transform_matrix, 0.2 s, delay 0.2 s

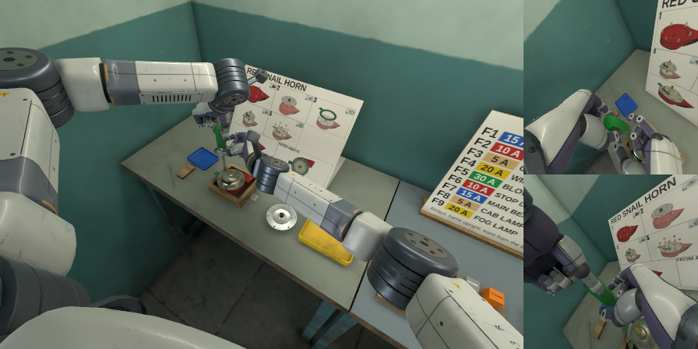R 581 363 164, -5 95 -31, 100 6 0, 23, tips 15 21 124, 15 74 126, 6 43 74, -10 41 66, -21 39 59. L 580 370 207, 1 0 -100, -39 -92 0, 12, tips 15 -27 124, 16 -63 125, 6 -45 63, -10 -43 56, -22 -42 51. Base. Head 24 48. Camera 122 32 647, 61 27 -74, 41 -91 0
right matrix: -0.014 0.998 -0.055 0.581 0.309 0.056 0.949 0.363 0.951 -0.004 -0.310 0.164; gripper: 0.023; thumb: 0.015 0.021 0.124; index: 0.015 0.074 0.126; middle: 0.006 0.043 0.074; ring: -0.010 0.041 0.066; little: -0.021 0.039 0.059
left matrix: 0.921 -0.391 0.006 0.580 -0.391 -0.921 -0.003 0.370 0.006 0.000 -1.000 0.207; gripper: 0.012; thumb: 0.015 -0.027 0.124; index: 0.016 -0.063 0.125; middle: 0.006 -0.045 0.063; ring: -0.010 -0.043 0.056; little: -0.022 -0.042 0.051
base: 0.000 0.000 0.000
head: 0.420 0.838

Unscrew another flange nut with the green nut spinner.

right matrix: -0.014 0.998 -0.055 0.581 0.309 0.057 0.949 0.363 0.951 -0.003 -0.310 0.164; thumb: 0.015 0.020 0.124; index: 0.015 0.073 0.126; middle: 0.006 0.044 0.074; little: -0.022 0.039 0.059
left matrix: 0.891 0.453 0.000 0.579 0.453 -0.891 -0.001 0.368 -0.001 0.001 -1.000 0.206; gripper: 0.000; thumb: 0.016 -0.040 0.121; index: 0.017 -0.051 0.121; middle: 0.006 -0.044 0.063; little: -0.021 -0.041 0.052
head: 0.418 0.837
